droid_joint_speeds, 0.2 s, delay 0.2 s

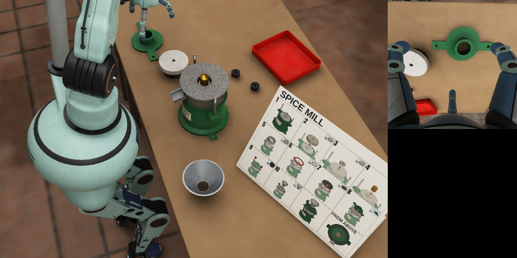R joints -56 24 117 -12 35 6, 226 362 132, 0 1 -100, 50 86 1, 142, tips 0 -89 141, 72 42 144, -72 42 144. Torso joints 269. Base. Camera -63 -894 1275, 20 54 -82, 94 -34 0

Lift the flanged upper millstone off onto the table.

[0.37, -0.54, 0.33, 0.09, 0.16, -0.46, 0.00, 0.000, 0.005, 0.002, 0.000, 0.000, 0.000, -0.005, 0.002, -0.003, 0.000, 0.000, 0.000, 0.00]
